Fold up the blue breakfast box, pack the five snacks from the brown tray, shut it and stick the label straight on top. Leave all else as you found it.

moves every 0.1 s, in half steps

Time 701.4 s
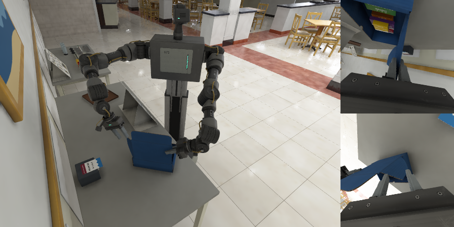C538 R441688433546588490417547531043e389606497 L502699419415550516481499402007e560634463

R485520492556554456500
R487518489556554456500
R484518488556554456500
R486514485553550458500
R491508490534532472500
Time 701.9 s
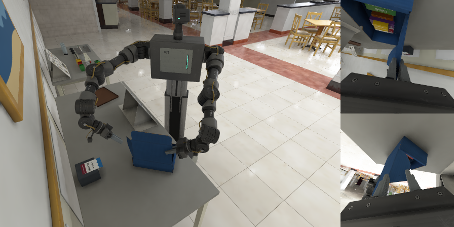C538 R437692430574568501461542582043e398618491 L502699419415550516481499402007e560634463

R496502495513514488500
hold
hold
hold
R525522493500496500500
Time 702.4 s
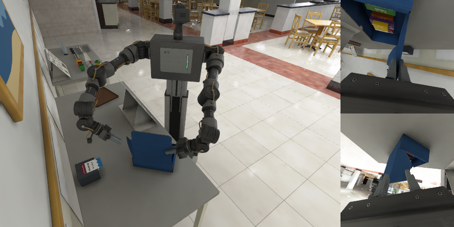C538 R437693430575566500464541584043e400620490 L502699419415550516481499402007e560634463

R547540489500494500518
R557534495
R544510502
R538496504
R539496500
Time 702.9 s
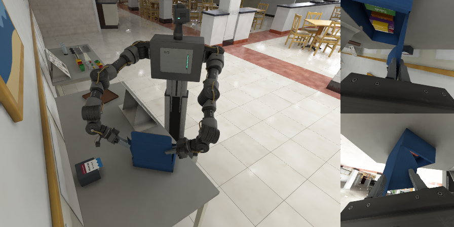C538 R448697429575566502462541583061e404624488 L502699419415550516481499402007e560634463

R542498495
R544500494 L500500500500500500500
R540500495
R536500494
R524500496500500500497 Le520502499
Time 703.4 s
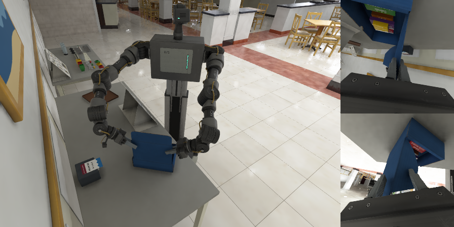C538 R457697428575566502462541583062e406626487 L502699419415550516481499402007e560634463

Le535508499
Le547514497
Le549524499
Le552528502
L500500500e553530504
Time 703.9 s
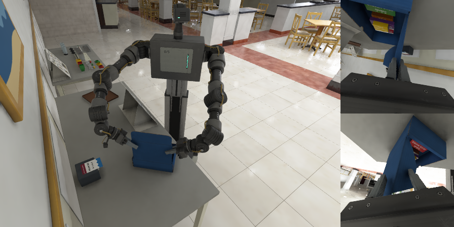C538 R459697428575566503461541583059e408626487 L502699419415551516481498402007e570637463

Le549524505
Le542518503
R503500503498500501500 L499502504499500502500e543520507
R503504510494500502500 L499504513490500503500
R505506517491500505497 L501504518482500503500
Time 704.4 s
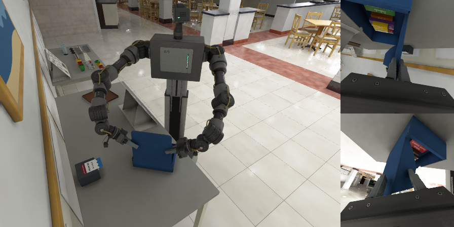C538 R459698429574567501461542582059e406626488 L502699420415550514481494402007e582643464

R505510526488502508500 L505506526472500505500
R504512530484502509500 L506508529466500505500
R503518534482502509500 L505512534462500506500
R505518534482502509500 L506514536460500507500
R507522531482502511500 L506518536460500507500
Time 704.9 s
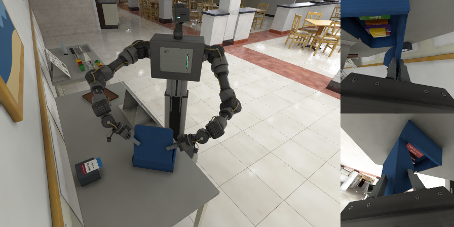C538 R460702437568572491458550576056e393631498 L504700427412548499482465408007e600660475

R506524529482502511500 L506520536460500507500
R505526528480502512500 L505524534458500507500
R505528526480502510500 L507526531460500507500
R504528524481502507500 L506526529462500506500
R503526520485502504500 L505526526464500506500e520540550
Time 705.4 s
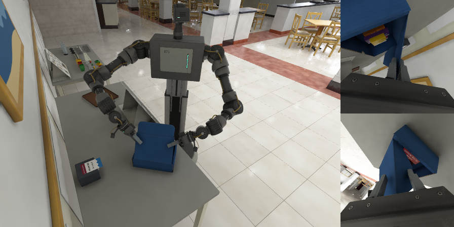C538 R461708443562576478454557568056e386636507 L505705435409540484485436425007e611671489

R504524515487502504500 L503524520468500505500e513534546
R499518513488500501497 L504522515474500503500
R484506509 L503518510482500503500
R470488512 L502514508488500501500
R461460523 L502514506490500501500
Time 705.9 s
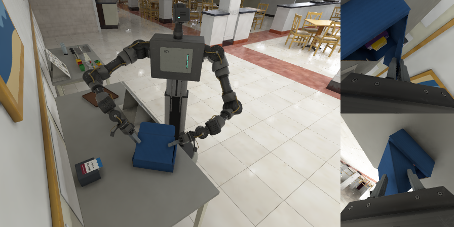C538 R458709446561575473453561564054e383637513 L505708438408533478487423437007e613677497

R463444533504504501503 L501512504490500501500
R470444535513514503500 L501512504490500501500
R487454528526524503505 L501512504490500501500
R501462518538536504500 L501514504490500501500
R512468513547542504504 L501514504490500501500
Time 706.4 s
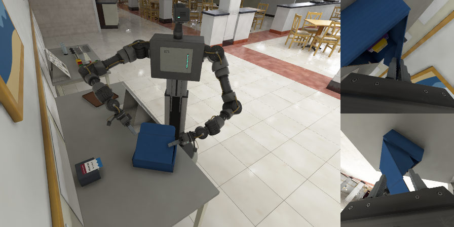C538 R453698453556579476463550578061e377630517 L506710439408530476488418443007e614679500

R514472513551546505500 L501514504490500501500
R514472515551544505504 L502512501492500500500
R514472515549544505500e528468453
R516472514549544505504
R520472513547542506500
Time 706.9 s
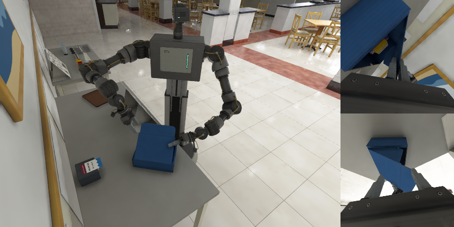C538 R457690457546589493500507600073e383623506 L506711440408528474489415448007e614680502

R536476511543536505500
R561486504530526504500e548474447
R588496495517514502500
R605502490
R615506487 L501504498
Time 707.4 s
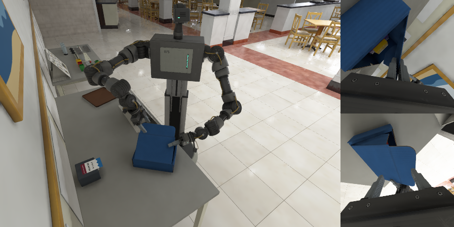C538 R475688457544590503516489598073e395620493 L506711440408528474489415448007e614680501

R619506486500500500500
R619506486
R619506486
R601506489e583502463
R561504494
